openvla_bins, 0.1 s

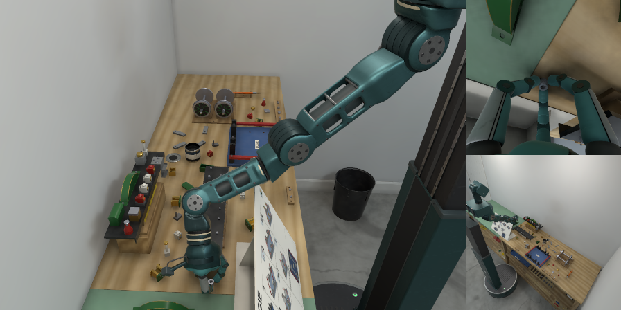R -60 334 974, 13 77 62, 4 -63 77, 17, tips 0 -16 153, 15 9 152, -15 9 153. Base. Camera 854, 1 -81 -58

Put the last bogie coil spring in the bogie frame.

128 128 128 128 128 128 0 128 129 128 128 128 128 129 128 128 128 128 128
